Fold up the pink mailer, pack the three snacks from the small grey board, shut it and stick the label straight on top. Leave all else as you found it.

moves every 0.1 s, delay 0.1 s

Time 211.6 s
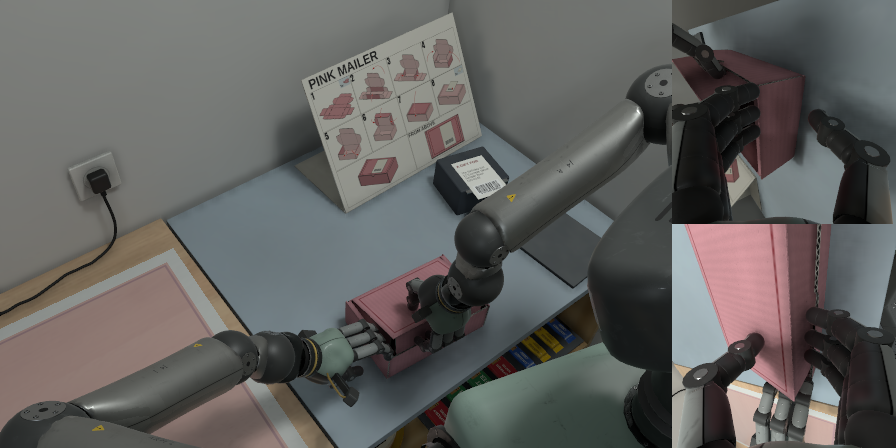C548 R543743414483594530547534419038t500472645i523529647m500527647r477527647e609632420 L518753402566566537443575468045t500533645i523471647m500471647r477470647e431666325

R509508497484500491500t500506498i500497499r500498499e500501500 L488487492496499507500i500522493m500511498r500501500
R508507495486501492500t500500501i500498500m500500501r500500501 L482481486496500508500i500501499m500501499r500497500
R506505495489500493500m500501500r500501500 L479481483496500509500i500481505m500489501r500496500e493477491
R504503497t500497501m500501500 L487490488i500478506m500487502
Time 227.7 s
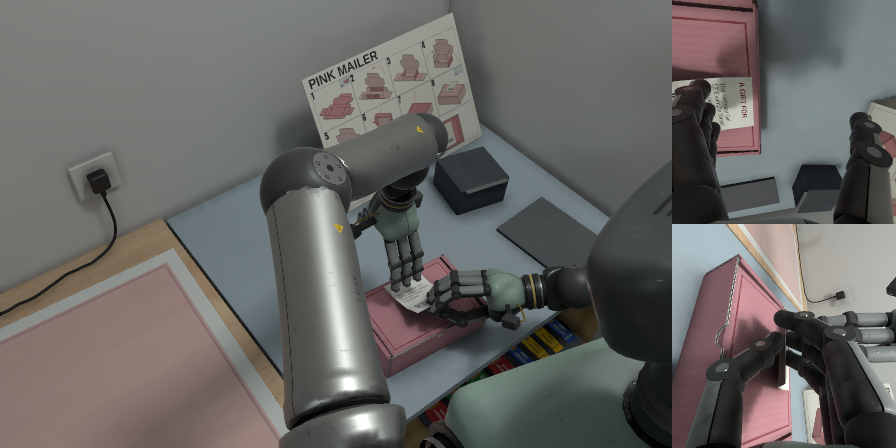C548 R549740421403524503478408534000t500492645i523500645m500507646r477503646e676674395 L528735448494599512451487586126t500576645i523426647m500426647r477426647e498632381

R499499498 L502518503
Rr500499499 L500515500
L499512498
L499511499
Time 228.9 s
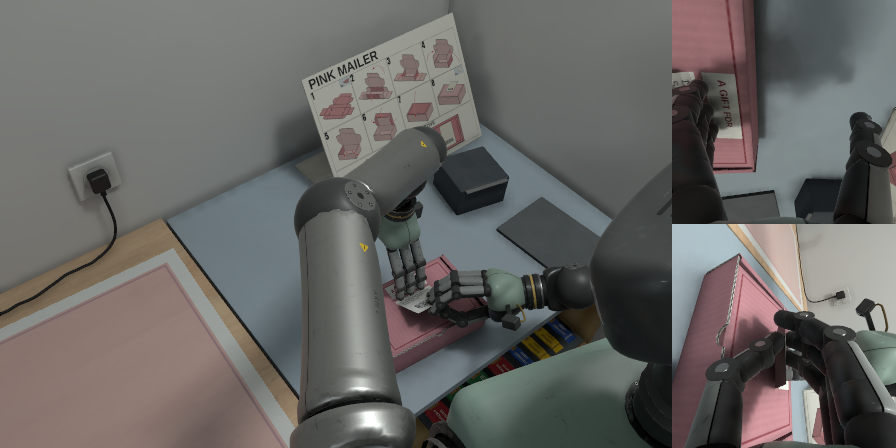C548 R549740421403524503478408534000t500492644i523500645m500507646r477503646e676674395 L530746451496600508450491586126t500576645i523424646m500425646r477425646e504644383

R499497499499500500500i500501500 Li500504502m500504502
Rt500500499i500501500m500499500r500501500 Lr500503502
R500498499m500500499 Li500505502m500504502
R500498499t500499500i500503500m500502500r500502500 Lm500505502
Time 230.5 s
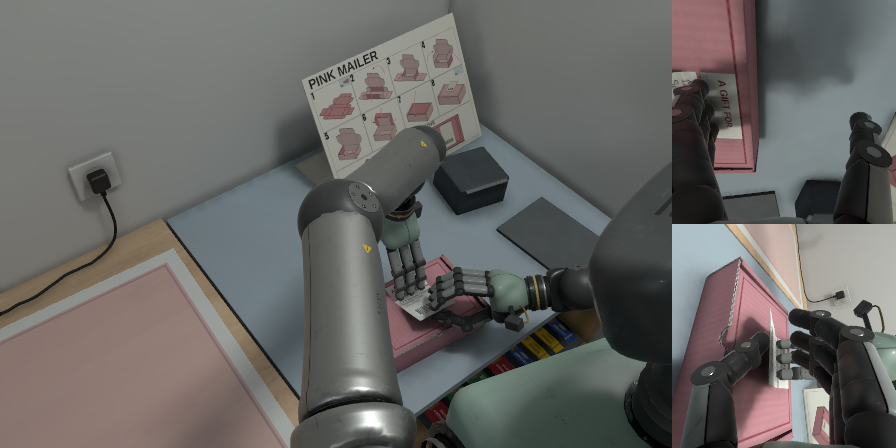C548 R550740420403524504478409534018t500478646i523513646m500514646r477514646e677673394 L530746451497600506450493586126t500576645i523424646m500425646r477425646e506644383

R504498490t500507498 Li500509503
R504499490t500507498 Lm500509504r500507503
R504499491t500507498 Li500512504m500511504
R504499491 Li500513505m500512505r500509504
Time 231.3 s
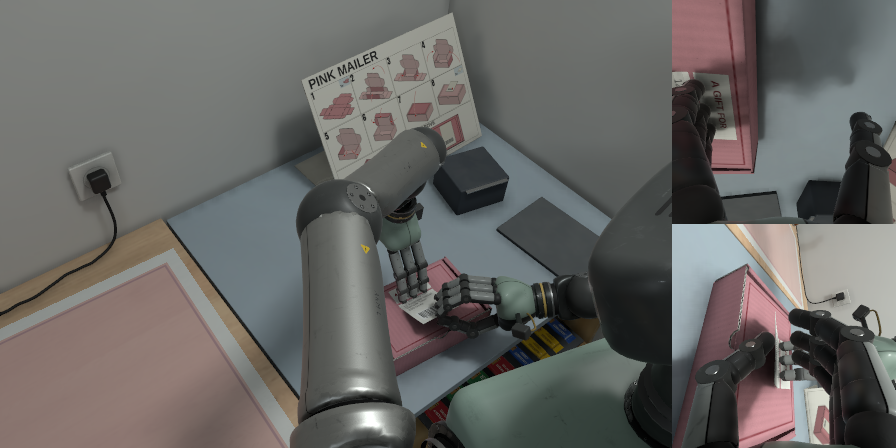C548 R552739415403524503479409534012t500484645i523513646m500514646r477514646e679673393 L530746450497600506450494586126t500576645i523422645m500422645r477423645e505645383

Rt500499501 Li500516506m500515505
Lr500511504
R498501502 Li500516505
R498501503 Lr500511504
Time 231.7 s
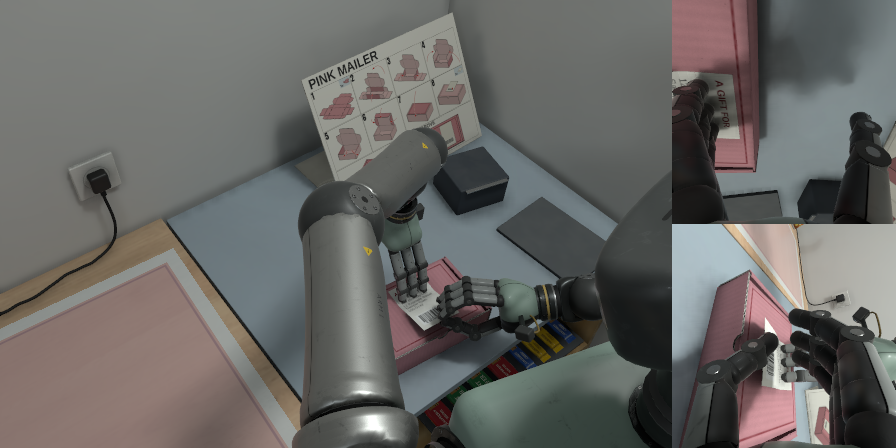C548 R553739415403524503478409535011t500485644i523513646m500514646r477514646e680673392 L531746450497600506450494587126t500576645i523424646m500425646r477425646e505645383

L497515502m500515505
R498500501t500499500 Li500516505m500515504
hold
Li500516505
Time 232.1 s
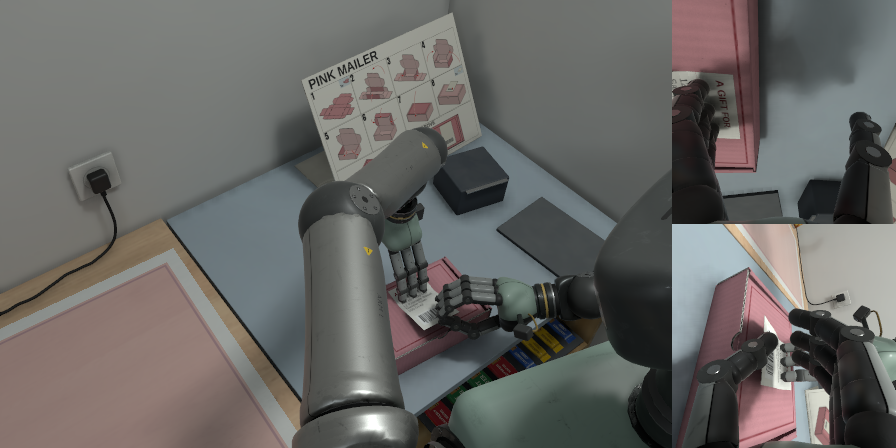C548 R553739416403524503478409535011t500485645i523513646m500514646r477514646e679673393 L531746450498600505450494587126t500575645i523425646m500425646r477426647e505645383

R500500500t500498500i500502500m500502500r500502500
R510499500t500497500i500503500m500503500r500503500 Li500517505r500511503
R523498499t500499500m500502500r500502500 L496514503
R532496502t500496500i500505500m500504500r500504500 L496505503m500514505
R535493506t500498500i500502500m500502500r500502500 L497493502m500514505
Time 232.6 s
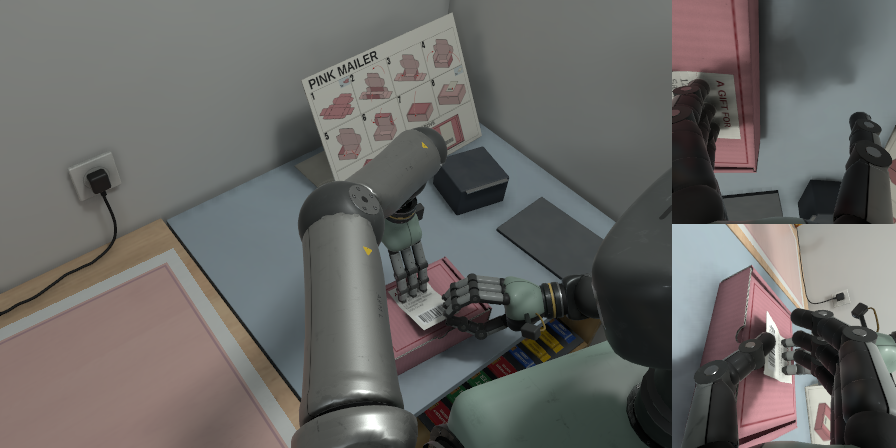C548 R558739415403524503478409535016t500482645i523516646m500516646r477516646e682671391 L531746450498600505450495587126t500575645i523425646m500426646r477426646e506645383

R537490512t500495500i500504500m500505500r500504500 L503489491
R540487515t500498500i500501500m500502500r500501500 L512490476i500506502m500505502r500499500
R542486515t500496500i500504500m500504500r500504500 L512497477i500491498m500492498r500492498
R541486516t500494500i500506500m500505500r500506500 L505506488502501501500i500486496m500488496r500491497
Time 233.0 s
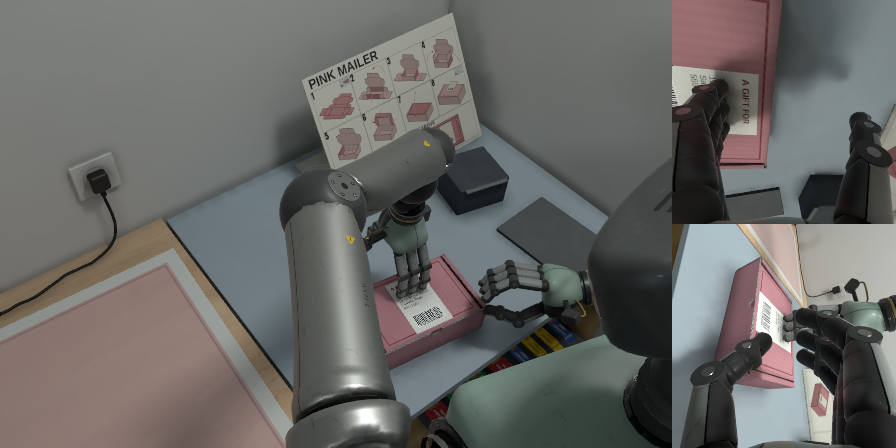C548 R574735421403524503478409535023t500479645i523519646m500520646r477519646e691663383 L533743446494599510451488586119t500576645i523441651m500439651r477435649e499640382

R528491512t500495500m500505500 L502513496i500488496m500489496
L500514500
L500513499i500496499
Li500498499m500498499
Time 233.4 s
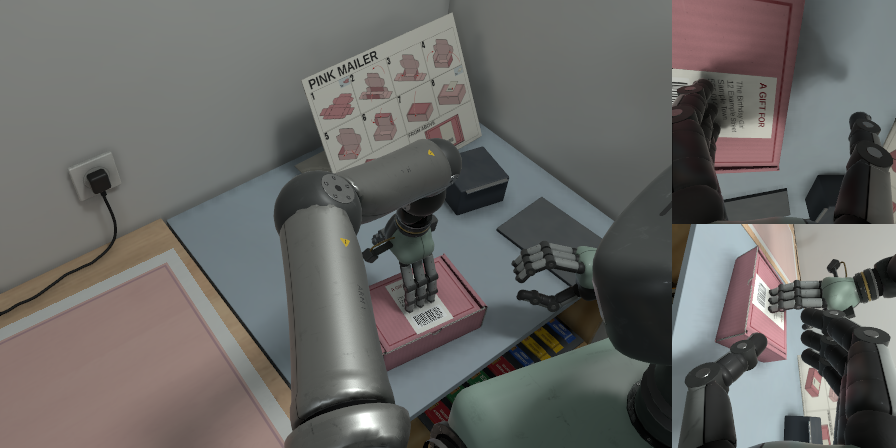C548 R587731425403524503478409535033t500474645i523525646m500525646r477525647e695658379 L534745444493599511451487586126t500575645i523427647m500427647r477426646e499641382

R500500499 L501501496i500498499
L502489495
L505486490
L508493482i500500501
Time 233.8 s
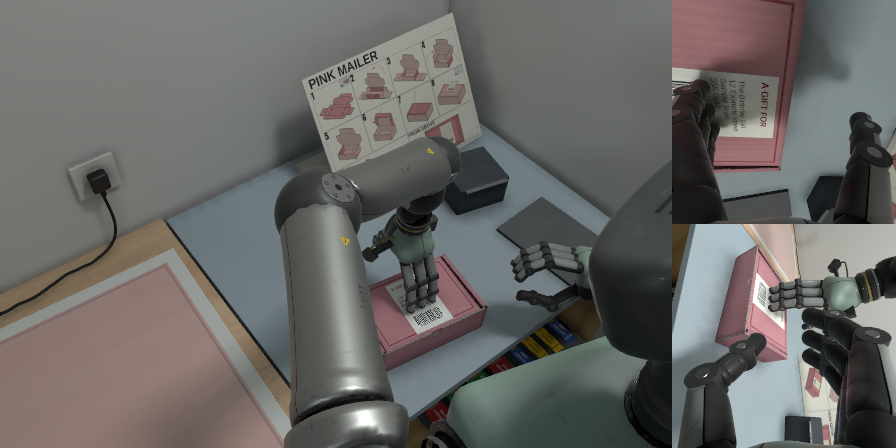C548 R587732426403524503478409535034t500473645i523525646m500525646r477525647e695658379 L534744443494599510452488587126t500576645i523425646m500426646r477426646e499640382

L507504484m500501501
L502510493
L500513498i500501500m500501500
L500513500
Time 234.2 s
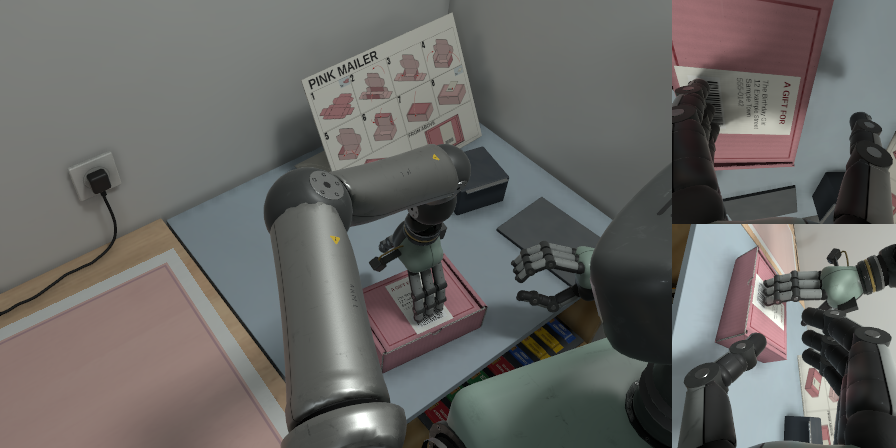C548 R586731425403524503478409535034t500473645i523525646m500525646r477525647e695658379 L537744438493599512451486586126t500576645i523425647m500426647r477426646e496639382

L500511499i500502500
Lm500502501
L500499498i500503501r500502501
L501487497i500504502m500503502
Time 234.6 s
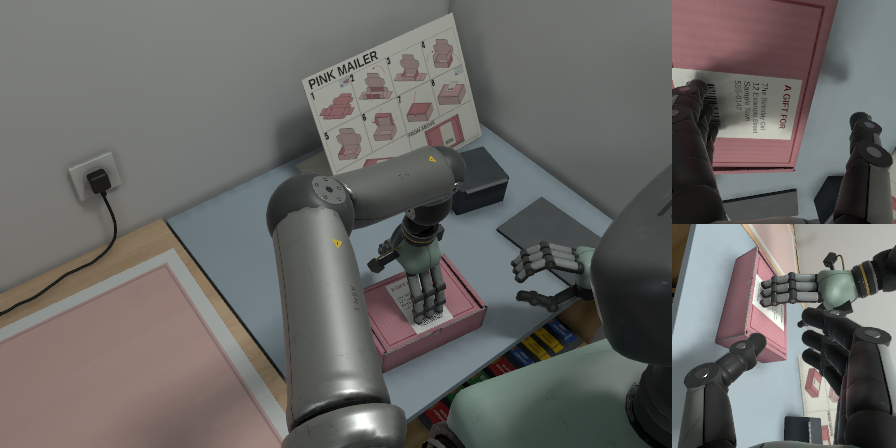C548 R586731425403524503478409535034t500473645i523525646m500525646r477525647e695658379 L537746439495599510451489587126t500576645i523424646m500424646r477425646e497641382

L505485491r500501501e498487499
L509493481i500501500m500501500e497491499
L507504483i500499500m500499500r500499500
L503510493
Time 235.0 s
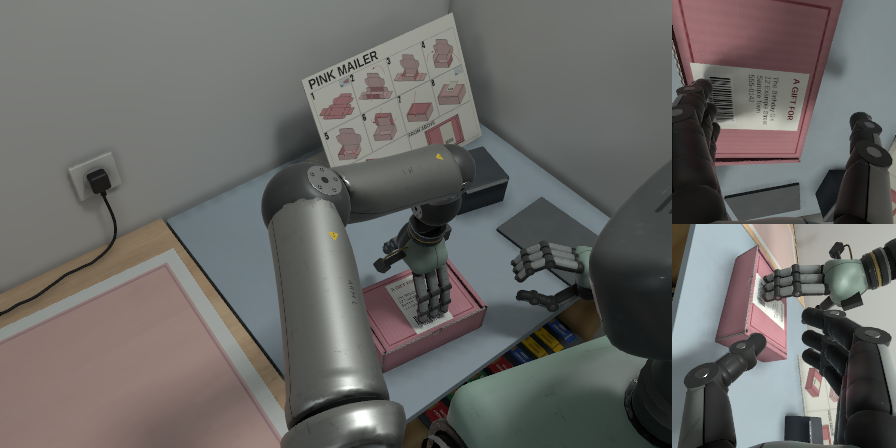C548 R587732426403524503478409535034t500473645i523525646m500525646r477525647e695658379 L539742435493599512452487586126t500576645i523427647m500427647r477426647e495637381

L500513499
L499513500
L499510499i500501500r500501500
L500508498m500503501
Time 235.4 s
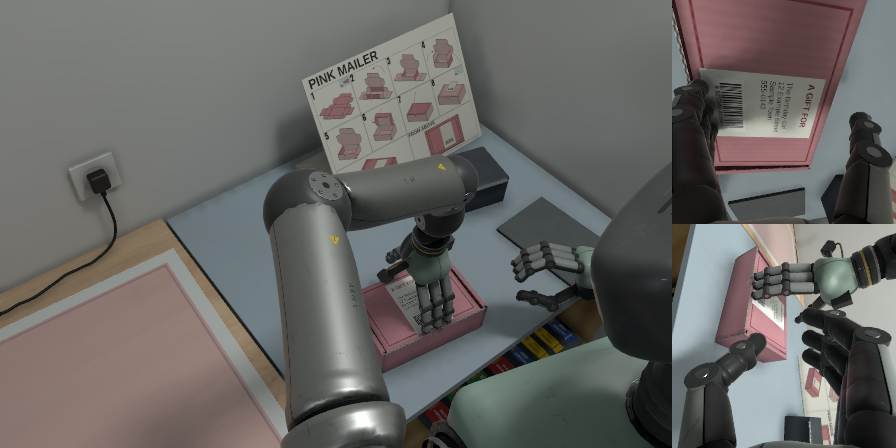C548 R586731425403524503478409535034t500473645i523525646m500525646r477525647e695658379 L540746433494599511451487586126t500576645i523424646m500424646r477424646e496639382

L500498498i500502501r500502501
L499486499i500502500m500503500r500502501
L491485513i500502500
L480492531i500501500
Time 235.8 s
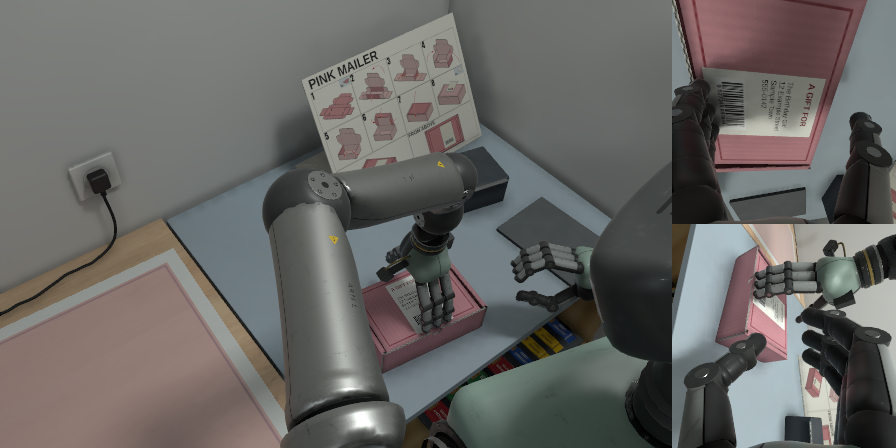C548 R586732426403524503478409535034t500473645i523525646m500525646r477525647e695658379 L540744433494599510451488587126t500576645i523426647m500427647r477426647e495638382

L474498540i500499500m500499500
L474501542
L483505528m500499500
L494509510
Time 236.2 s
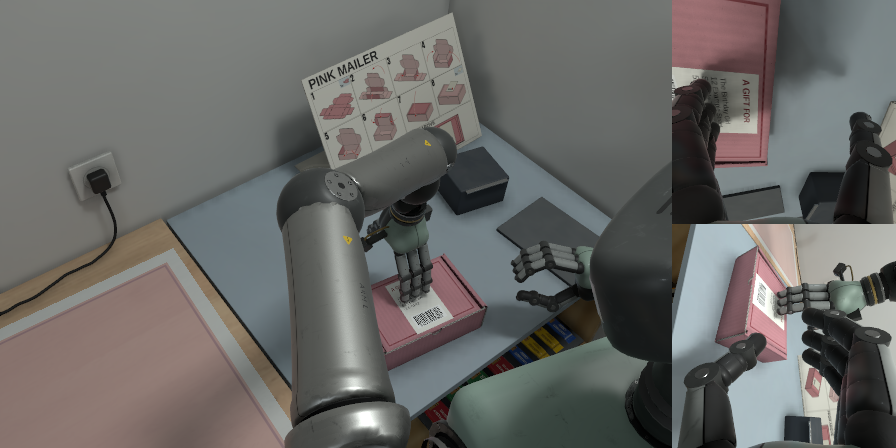C548 R586732425403524503478409535034t500473645i523525646m500525646r477525647e695658379 L531742450493599511451487586126t500576645i523426647m500426647r477426647e501641382

L499511499
L499512497
R499500499 L500513497
L500512497r500501500
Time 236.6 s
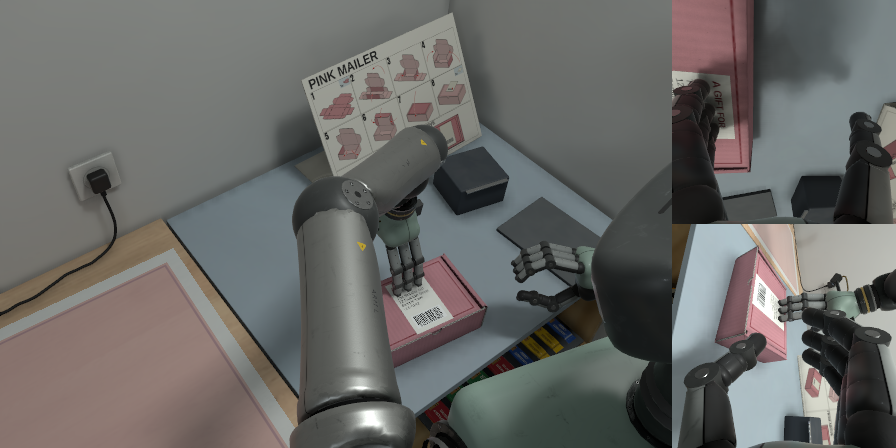C548 R586731425403524503478409535034t500473645i523525646m500525646r477525647e695658379 L529745453494599511451488586126t500576645i523425646m500426646r477425646e504644383

L500502497
L501490496
L503478487503500501500
L506470474501500500500e476472496
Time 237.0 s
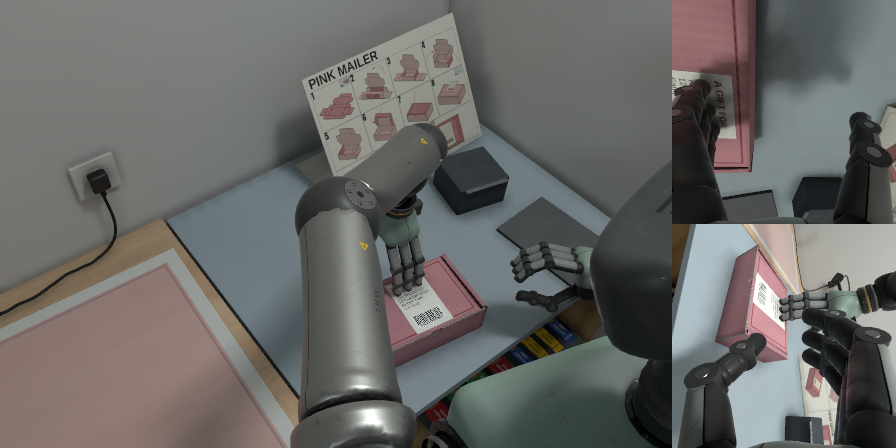C548 R586732426403524503478409535034t500473645i523525646m500525646r477525647e695658379 L529744453494599510451489587126t500576645i523426647m500426646r477427646e504643383

L508470463499500499500e475472494
L510471458498500499500
L511471456497500499500
L511472457496500498500e484478492
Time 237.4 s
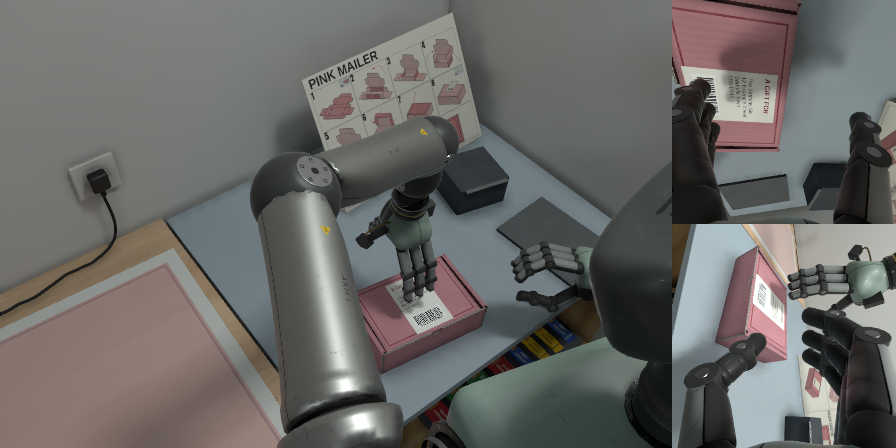C548 R586732425403524503478409535034t500473645i523525646m500525646r477525647e695658379 L533731439495599510451489587126t500576645i523426647m500426646r477427646e492631380

L507482471e493483495
L503493488
hold
hold
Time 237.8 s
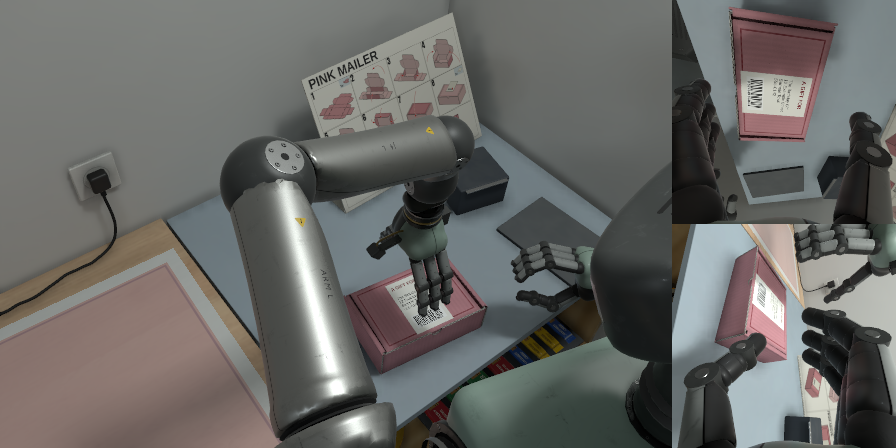C548 R586731425403524503478409535034t500473645i523525646m500525646r477525647e695658379 L536723427497600507451492587126t500576645i523426647m500426646r477427646e486624377

L499500498
hold
L499499498
R500498497
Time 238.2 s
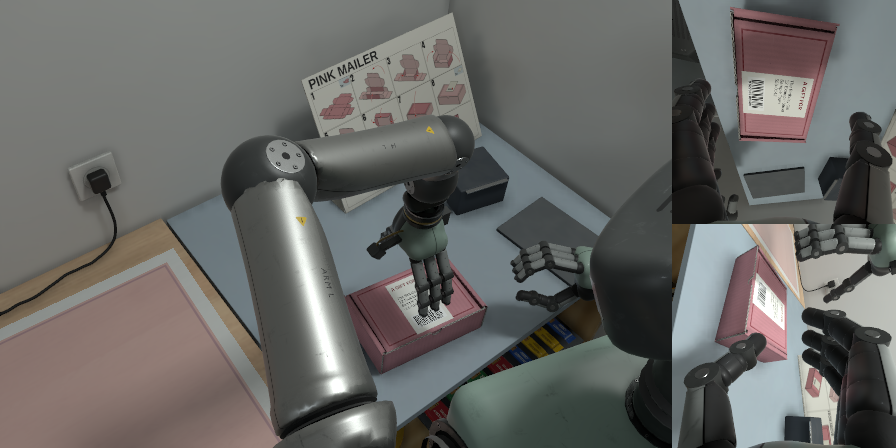C548 R586732426403524503478409535034t500473645i523525646m500525646r477525647e695658379 L536724427497600506451493587126t500576645i523426647m500426646r477427646e486624377

R501498496
R501498496
hold
hold
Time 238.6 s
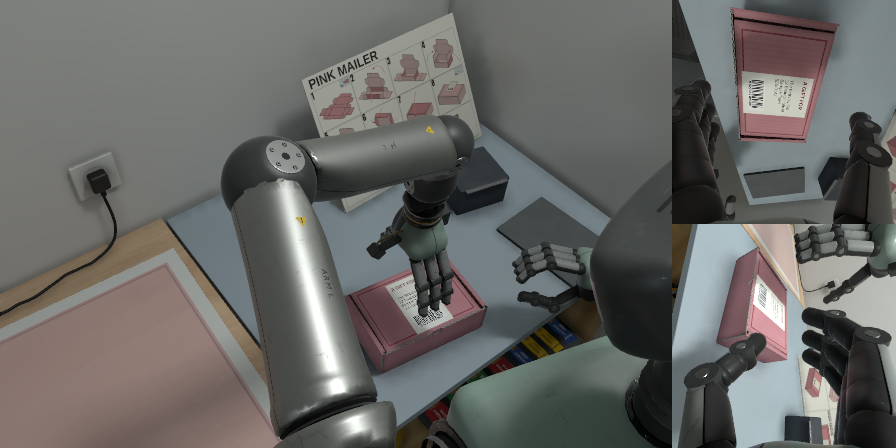C548 R587731425403524503478409535034t500473645i523525646m500525646r477525647e695657378 L536724427497600506451493587126t500576645i523426647m500426646r477427646e486624377

hold
R499498499t500497500i500502500m500502500r500502500 L495507517501501501500
R500497499t500498500 L490515536502501501500
R501497499t500495500i500505500m500505500r500505500 L488519543503501501500
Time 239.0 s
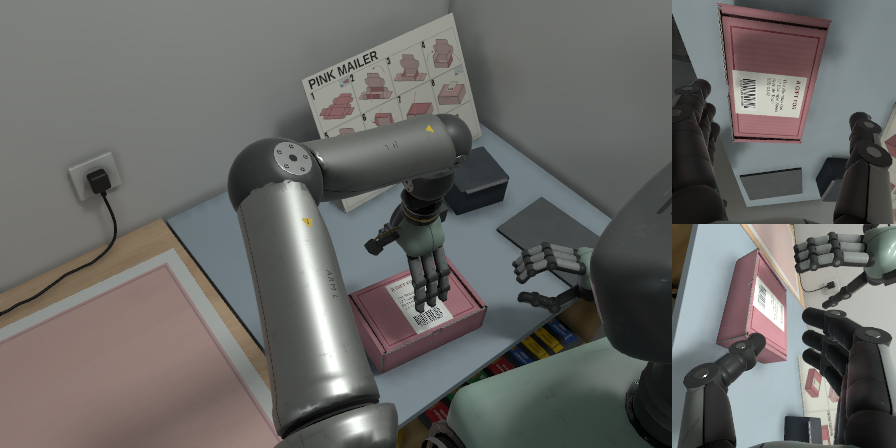C548 R587731424403524503478409535036t500472645i523526646m500526647r477526647e695657378 L535726432496600507452492587126t500576645i523426647m500426646r477427646e488625378

R500497499t500498500i500502500m500502500r500502500 L488519543503502501500
R500496498t500496500i500504500m500504500r500504500 L488517539503502502500
R500496498t500498500i500501500m500502500r500501500 L490518535503502501500
R501496498t500495500i500505500m500505500r500505500 L493520524503501501500
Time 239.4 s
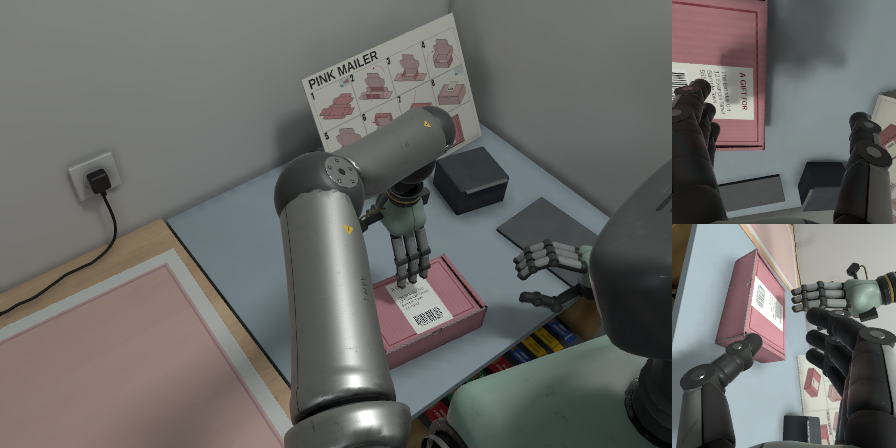C548 R587730424403524503478409535043t500469645i523530646m500530647r477530647e696656378 L530734451494599510454489588126t500576645i523426647m500426646r477427646e499633382

Rt500498500i500502500m500501500r500502500 L496522514
R500497498t500495500i500504500m500504500r500504500 L498520505
R500496498t500498500i500501500m500501500r500501500 L499516501
R500496499t500495500i500505500m500505500r500505500 L499513499
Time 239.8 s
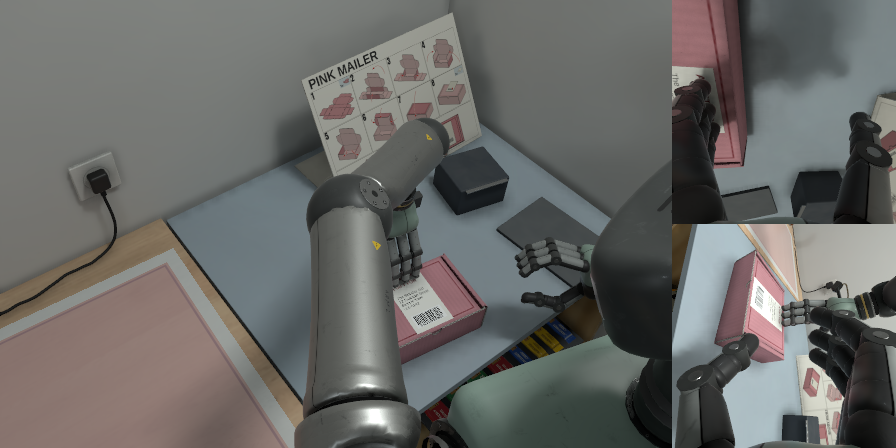C548 R588729424403524503478409535050t500465645i523533646m500533647r477533647e696656377 L528744457494599512455487588126t500576645i523426647m500426646r477427646e508643383

R500496499t500498500i500502500m500502500r500502500 L499512498
R500497499t500495500i500505500m500505500r500505500 L500513497r500501501
R500498499t500498500i500501500m500502500r500501500
R500497499t500495500i500504500m500504500r500504500 Li500502501m500502501
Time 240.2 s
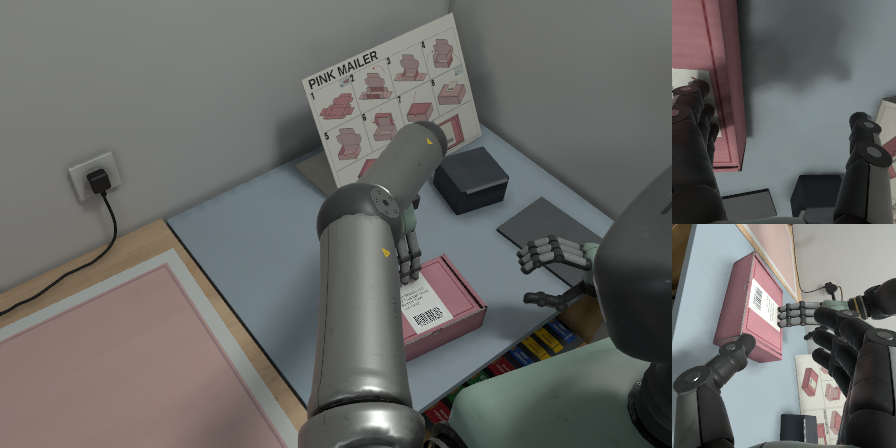C548 R588728424403524503478409535057t500462645i523537646m500537647r477537647e697655377 L528745457495599510454489588126t500576645i523425646m500425646r477425646e511646383

R500496499t500498500i500502500m500501500r500502500 L500510497
R500496499t500495500i500505500m500504500r500505500 L501502497
R500497499t500493500i500507500m500507500r500507500 L501494497r500501501
Rt500491500i500509500m500509500r500509500 L500486498504501502500m500501501
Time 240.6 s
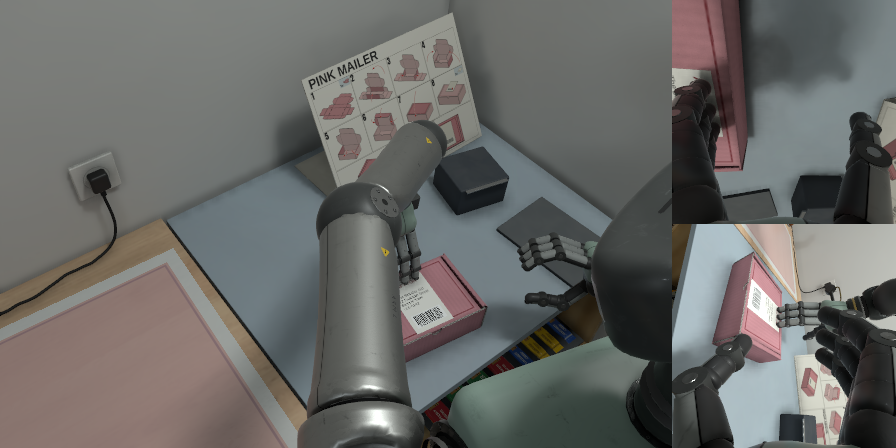C548 R588727424403524503478409535064t500458645i523540646m500540647r477540647e697655376 L528745457495599509454490588126t500576645i523426647m500426647r477427647e511646383

Rm500507500 L499478496
R500498498 L500470487i500499500m500499500e479480498
L501465475500500500500e473475496
L504468462498500499500r500500499
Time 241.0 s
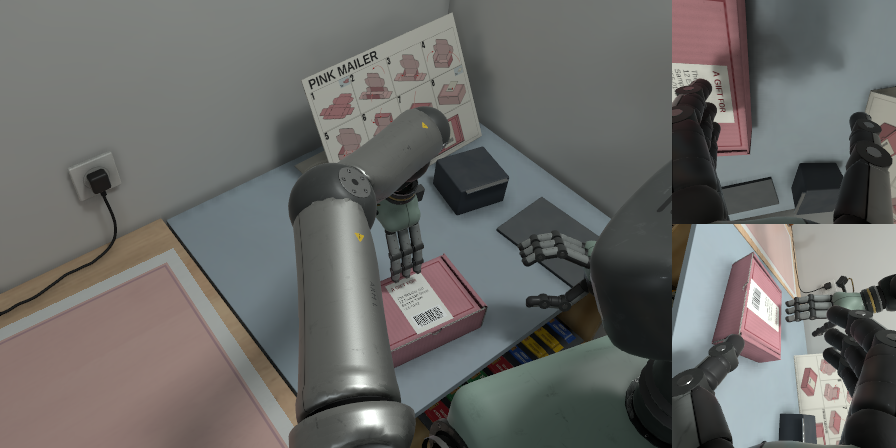C548 R589726424403524503478409535078t500451645i523548646m500547647r477548647e697654376 L529735454494599512455486588126t500576645i523426647m500426647r477426647e503638382

L508473453497500498500
L509476449496500498500
L509477451496500498500r500499500e482474490
L505486469e493478493
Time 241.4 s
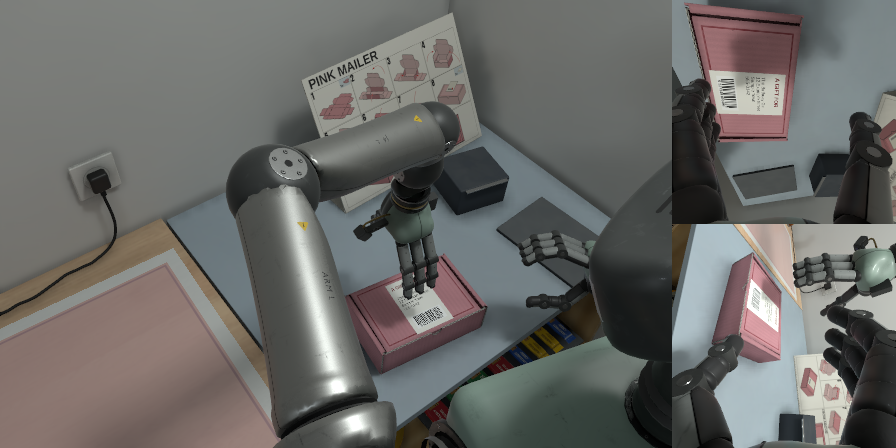C548 R588726424403524503478409535079t500451645i523548646m500548647r477548647e697654376 L532723434496600509455490589126t500576645i523426647m500426647r477427646e487628378

Le501493499
L500501497498500500500
L499501499
hold
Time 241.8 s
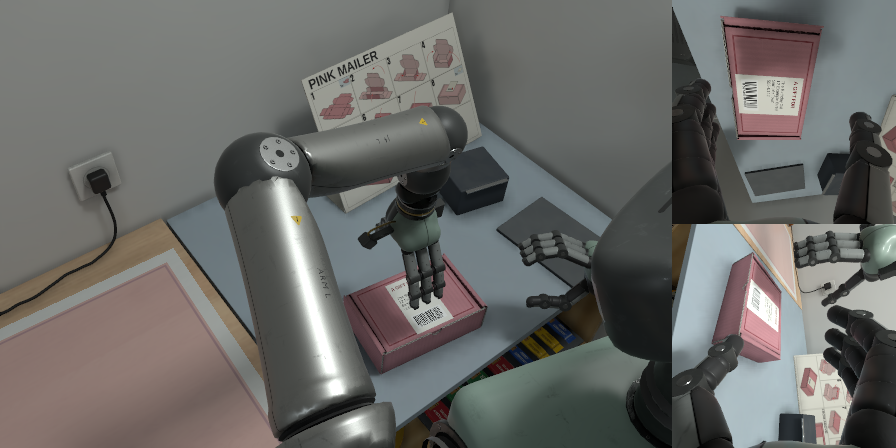C548 R589726424403524503479409535079t500451645i523548646m500548647r477548647e697654376 L533721429496600507455492589126t500576645i523426647m500426647r477426647e485622377

hold
L500499497
L500499497
L500499498
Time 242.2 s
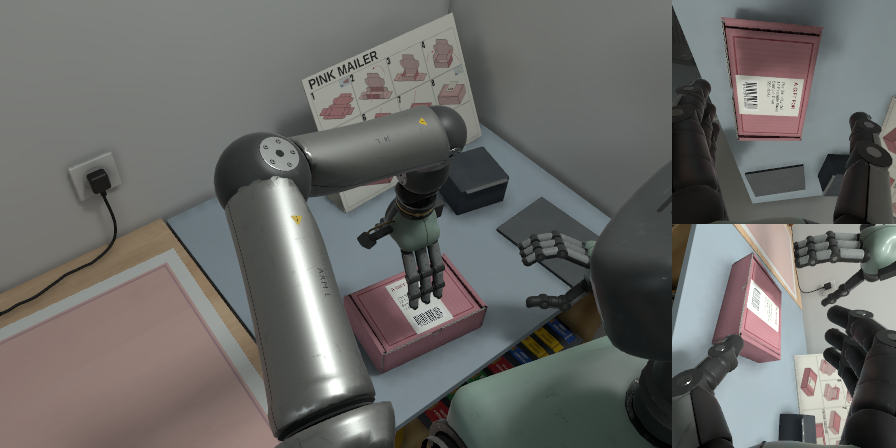C548 R588726424403524503478409535079t500451645i523548646m500548647r477548647e697654376 L533720429496600506455493589126t500576645i523426647m500426647r477426647e485622377

hold
hold
hold
hold
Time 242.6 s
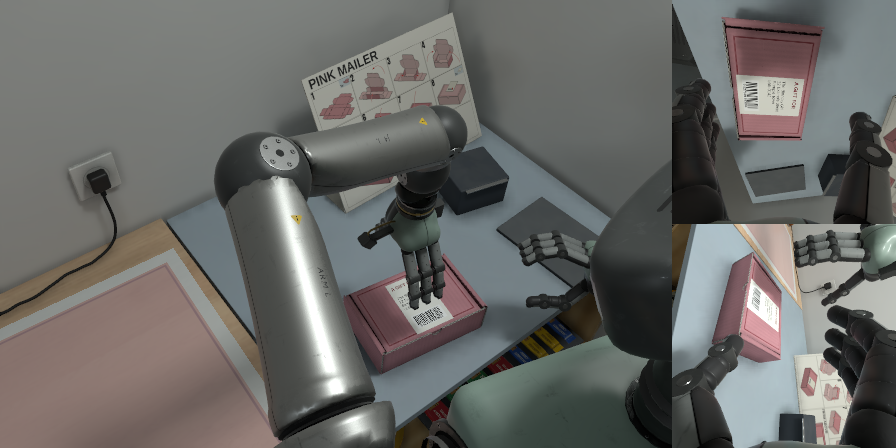C548 R588726424403524503478409535079t500451645i523548646m500548647r477548647e697654376 L533720429497600506455493589126t500576645i523426647m500426647r477426647e485622377

hold
hold
hold
hold
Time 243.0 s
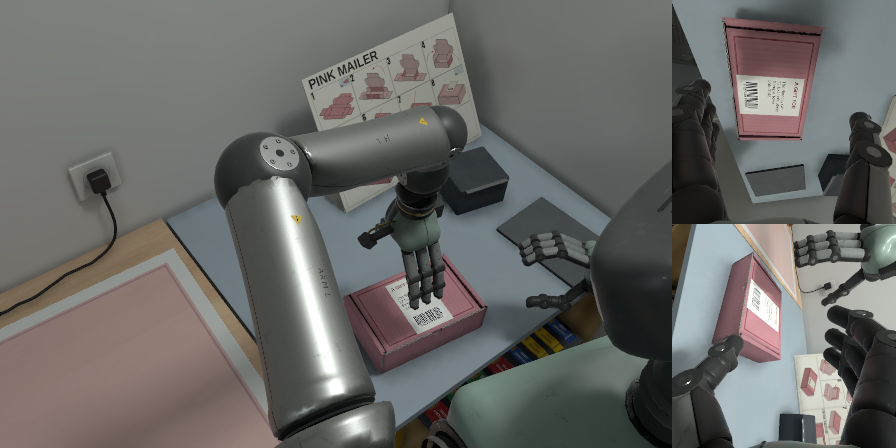C548 R588726424403524503478409535079t500451645i523548646m500548647r477548647e697654376 L533720429497600506455493589126t500576645i523426647m500426647r477426647e485622377

done
